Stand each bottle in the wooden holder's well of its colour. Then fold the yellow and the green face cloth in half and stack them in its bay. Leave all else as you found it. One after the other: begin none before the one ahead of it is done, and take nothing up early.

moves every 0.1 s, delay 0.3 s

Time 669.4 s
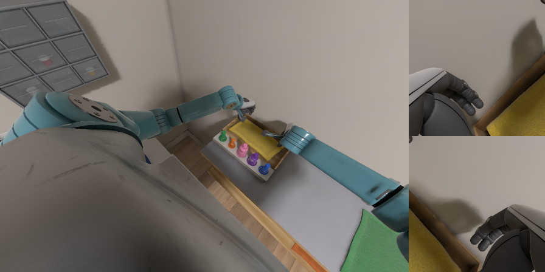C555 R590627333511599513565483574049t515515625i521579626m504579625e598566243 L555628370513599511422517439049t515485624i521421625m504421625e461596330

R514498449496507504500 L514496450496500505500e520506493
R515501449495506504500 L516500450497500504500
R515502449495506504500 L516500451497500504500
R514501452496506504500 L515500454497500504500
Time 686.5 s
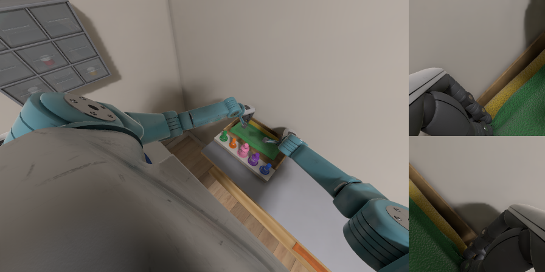C555 R600649344513598517560479577001t516534625i521551626m504550626e583576250 L564648380517598513423522439000t515465625i522452625m504449625e473597328

R501500500t500504498i500502499m500506499 L500500501t501495497i499496500m500495499
Rt500495499i500513500m500512499 Lt500505499i499486502m500487500
Rt499492500m500513499 Lt501507499i500483501m500487500
Rt499491501i499514499m500512500 Lt500509500i499481500m500489501
R499499500t499492501i500507500m500506501 L500500499t500508500i500484497
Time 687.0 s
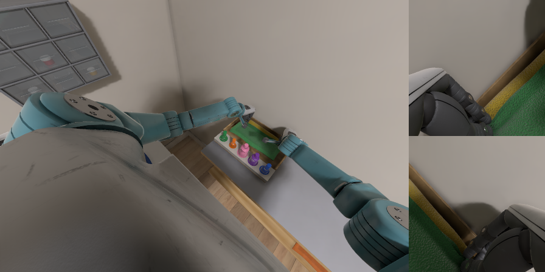C555 R600648344513598517560478577003t516535624i522553626m504554625e583575250 L564648380517598513423522439002t515465625i521451625m504447625e473597327

R499494499t499493501i500503500m500505501 L499495498t500507500i500495498
R498488497m500504501 L497488497i500501500
R495480495i500499500 L495480495
R493473493t500497500i500502500m500503500 L494473494t500504501i500497501m500495500
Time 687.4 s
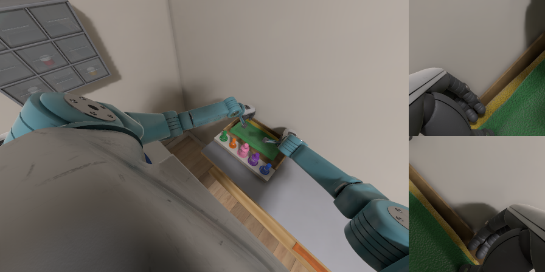C555 R600647343514598517560478577024t515527624i521567625m504565625e584575250 L564647380517598514423522439027t515473624i521430625m504434626e472597327

R491468492t501494500i500508500m500507500 L492468492t500507501i500491500m500490500
R490465490499500501500t501490500i500512500m500511500 L490465490499500501500t500509501i500489500m500488500
R487460488497500502500t500492500e520480491 L487460487498500502500t500507500
R485456485496500503500t500501500i499500500m501500500 L485456485497500503500t500499500i500501500m500501500
